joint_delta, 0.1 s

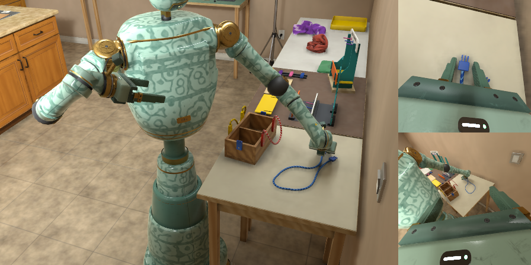R joints 63 54 -31 99 -78 100 -77, 412 -194 568, -7 93 -37, 100 8 0, 110. L joints 27 41 -39 39 51 -99 -20, 281 628 19, -45 54 -71, 77 64 0, 38. Torso joints 529. Base. Camera 1411 -478 1068, -78 33 -53, 41 91 -3

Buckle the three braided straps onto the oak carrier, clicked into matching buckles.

L498500500502500499502462 B500500500
